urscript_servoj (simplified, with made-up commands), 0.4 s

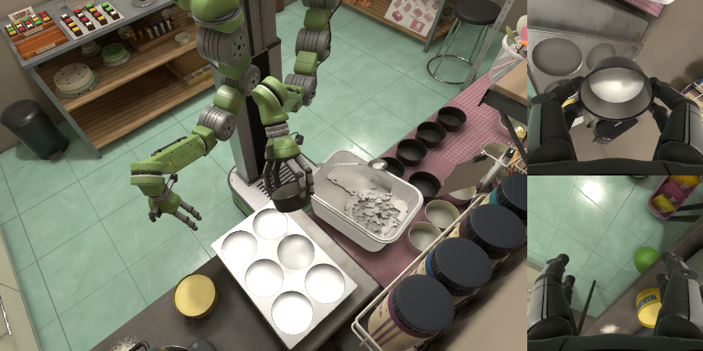R joints 70 -18 71 59 120 149 13, 217 -577 97, 0 0 -100, 81 59 0, 126, tips 18 -74 147, 18 74 147, -18 74 147, -18 -74 147. L joints -60 32 24 78 119 116 23, 482 -310 289, 62 -31 -72, 79 30 54, 88, tips 19 54 147, 18 -50 147, -18 -52 147, -18 56 146. Torso joints 633. Base. Camera 836 -611 1032, -49 31 -82, 63 77 -8
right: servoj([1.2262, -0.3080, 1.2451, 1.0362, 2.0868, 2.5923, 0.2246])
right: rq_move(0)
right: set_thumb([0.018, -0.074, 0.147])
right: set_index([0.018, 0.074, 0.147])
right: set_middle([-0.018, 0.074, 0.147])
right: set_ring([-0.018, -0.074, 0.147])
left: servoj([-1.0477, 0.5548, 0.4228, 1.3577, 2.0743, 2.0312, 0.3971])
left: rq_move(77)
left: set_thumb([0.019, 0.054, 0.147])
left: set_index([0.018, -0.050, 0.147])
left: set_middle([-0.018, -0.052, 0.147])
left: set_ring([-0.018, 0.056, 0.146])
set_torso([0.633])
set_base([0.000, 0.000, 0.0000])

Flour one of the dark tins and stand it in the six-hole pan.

right: servoj([1.2265, -0.3104, 1.2476, 1.0367, 2.0859, 2.5939, 0.2231])
left: servoj([-1.0106, 0.9218, 0.1838, 0.9259, 2.3103, 2.1508, 0.8317])
left: rq_move(107)
left: set_thumb([0.019, 0.037, 0.147])
left: set_index([0.018, -0.021, 0.144])
left: set_middle([-0.018, -0.023, 0.145])
left: set_ring([-0.018, 0.023, 0.145])
set_base([0.000, 0.000, -0.0001])
